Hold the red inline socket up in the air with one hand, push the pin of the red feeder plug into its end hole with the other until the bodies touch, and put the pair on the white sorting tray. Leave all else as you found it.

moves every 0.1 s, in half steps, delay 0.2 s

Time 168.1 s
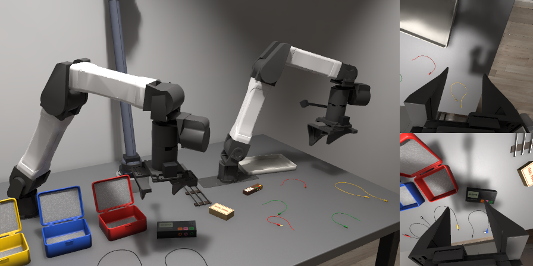C518 R480610457500600502592499539075 L611610559502600500592498539075

hold
R496496486498500502500 L500498486500498498500
R492488463497502505500 L498496462501494494500
R487464433494506499500 L497498432503488493500
R484436401488510490465 L496504397505482493500
R474438375486514490500 L494502375505478491500
R459460361487514496500 L491500368504472487500
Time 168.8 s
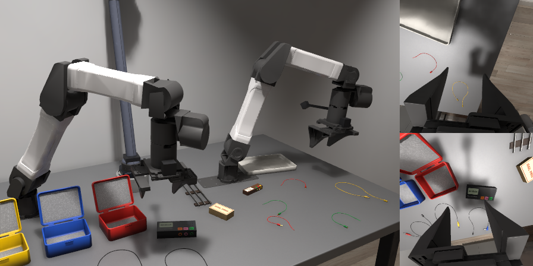C518 R480606451503600501593497536066 L610612552501600500592499540075

R446476357488514500500 L484498365504466487500
R438488356488514504500 L476498364502462486500
R436498356489512506500 L468494365502460486500
R439502358484512503500 L459494369500460486500
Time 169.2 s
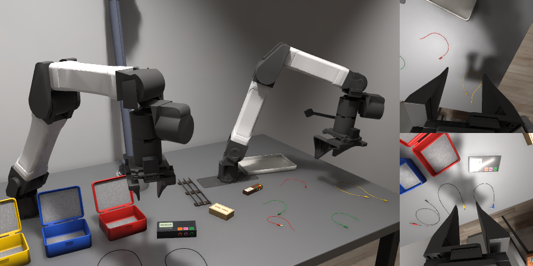C518 R474599431508599494596493526040 L608613530502600500589498546075

R440502378486508502500 L451490370500460488500
R441498410491506506500 L443490371498460488500
R458498438493502505500 L435490375498460488500
R476498463 L428488378496460488465
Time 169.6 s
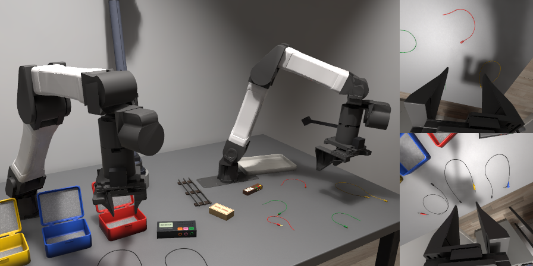C518 R465599413507599489598495517040 L601614509504600500583497556075

L418490382496460488500
L411492387494460489500
L404500392494460489500
L401508399492460489500
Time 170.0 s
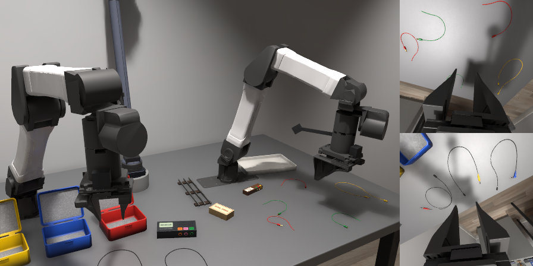C518 R462598409508599487599495516040 L588614490505600499576497565040

L400516405492460489500
L399526411490460489500
L398540419492460491500
L397556426495460493500
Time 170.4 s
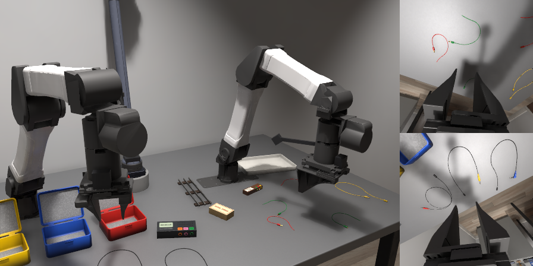C518 R462598409508599487598495516040 L571617475505600499569497573040

L408554434497464494500
L428546443497468494500
L455534457497472494500
L479530473
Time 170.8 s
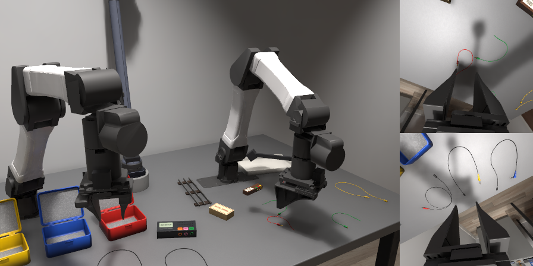C518 R462598409508599487598495517040 L555622466506600498560498580040

L494526489
hold
hold
hold
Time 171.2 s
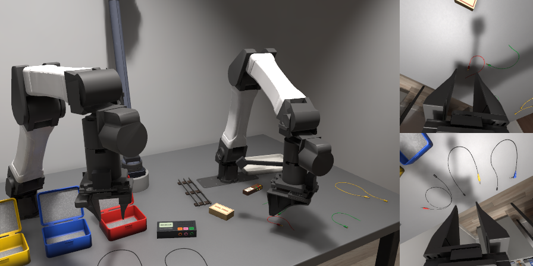C518 R462598409508599487598495517040 L552624462507600496554500584040

hold
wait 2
L509524503495502497477
L512528502486506498500
L516538501482508499500
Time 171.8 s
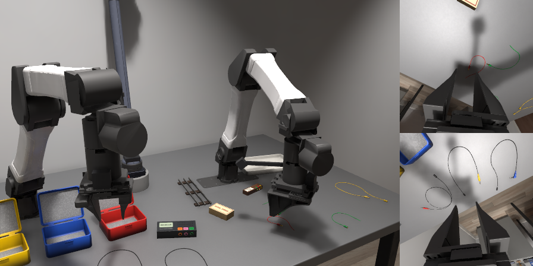C518 R462598409508599487598495517040 L552624462507600496553500585040

L518536497479510497500
L520524487477510496500
L515514481475508494500
L511504480479508495500
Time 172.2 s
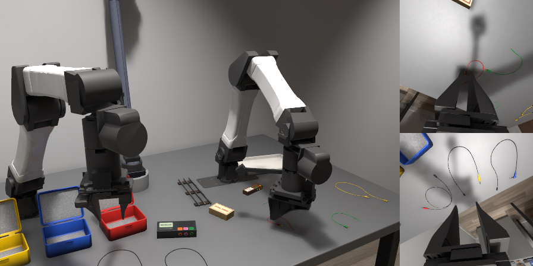C518 R462598409508599487598495517040 L553631465506600495554501584017

hold
L506492485
hold
hold
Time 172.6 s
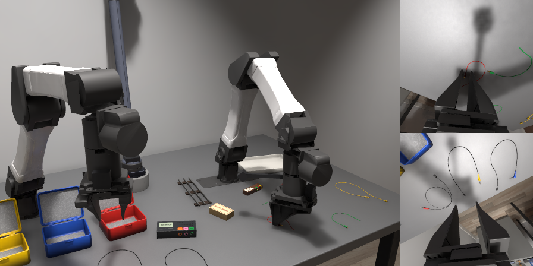C518 R462598409508599487598495517040 L555633464508599490556504583017

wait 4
L500502498496502501500
L500510500498502502500
L506516499
L512518496
L517520493498500500500
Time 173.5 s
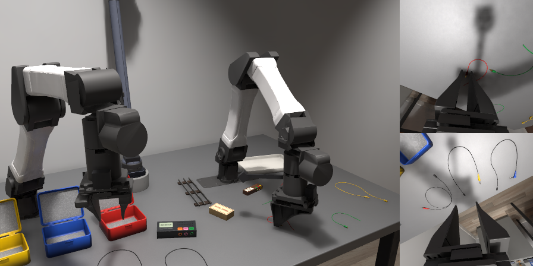C518 R462598409508599487598495517040 L555633463509599489557504582017

L517522491496500501500
hold
L511518490
hold
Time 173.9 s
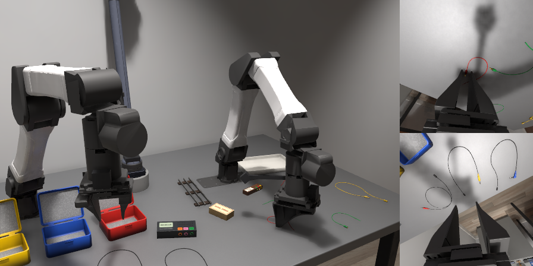C518 R462598409508599487598495517040 L557634463509599488556505583017

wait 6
L511518490498502498483
hold
hold
hold
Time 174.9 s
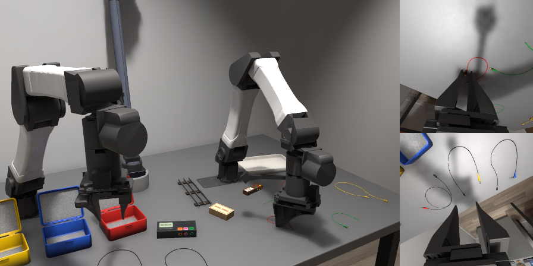C518 R462598409508599487598495517040 L557634463509599489556505583004

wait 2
L508502487
L509472480494500499500
L505436481493498497500
L499392484
L489366494494506499500
L473360508496522501500
